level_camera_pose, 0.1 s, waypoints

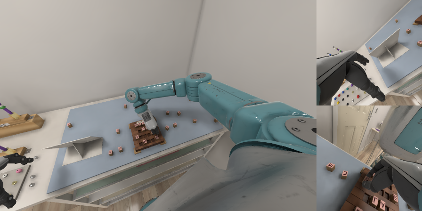R -11 501 314, 25 96 7, 35 -2 -94, 5, tips 16 33 124, 16 60 125, 7 45 63. L -421 392 74, 0 100 0, 40 0 -92, 96, tips 15 12 123, 21 -106 124, 4 -106 125. Base. Head -35 45. Camera 553, 0 71 71, 100 0 0
R497625328525596507535498406005t500500500i500500500m500500500 L395598268500600500540500408096t500500500i500500500m500500500 B500500500 E500500

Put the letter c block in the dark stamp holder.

R497626328525596508535498406000t500514496i503486494 E501500
